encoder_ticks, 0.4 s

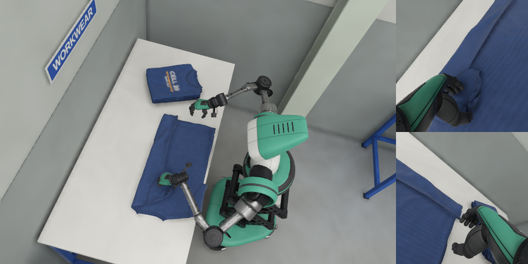R joints 78 80 -57 133 63 -76 54, 474 -250 963, 5 0 -100, 100 0 5, 50, tips 15 14 125, 21 79 125, 4 79 125, -12 80 122, -27 81 109. L joints 56 52 -44 113 56 -82 27, 517 187 851, -16 6 -99, -93 32 17, 55, tips 15 -12 125, 21 -82 126, 4 -82 125, -12 -82 121, -28 -85 109. Torso joints 192. Base. Camera 391 905 2623, 3 -53 -85, -96 -24 12
2940,2955,1400,3565,2761,1181,2663,50,15,14,125,21,79,125,4,79,125,-12,80,122,-27,81,109,2686,2636,1544,3331,2680,1113,2354,55,15,-12,125,21,-82,126,4,-82,125,-12,-82,121,-28,-85,109,192,0,0,2048

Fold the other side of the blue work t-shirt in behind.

2940,2956,1400,3566,2762,1182,2663,50,15,14,125,22,79,124,4,80,125,-12,80,122,-28,81,109,2720,2588,1534,3246,2671,1117,2313,55,15,-11,125,21,-82,126,4,-82,125,-13,-82,121,-28,-84,109,192,-28,0,2048
